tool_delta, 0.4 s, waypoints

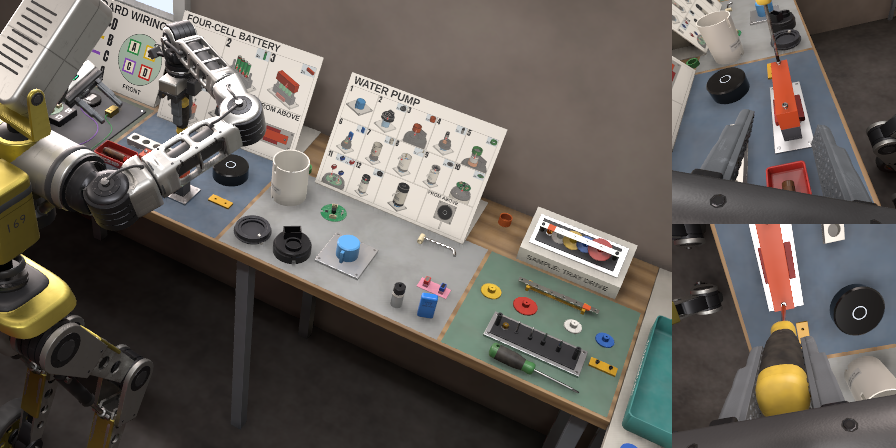R -238 1141 1602, 1 100 0, 43 0 90, 29. L -432 1215 1702, 79 42 -44, -59 37 -72, 50. Base. Camera 1381, 7 67 74, 99 -11 0

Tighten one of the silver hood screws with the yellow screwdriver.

R501498503500500612471 L500500500500500499500 B500500500
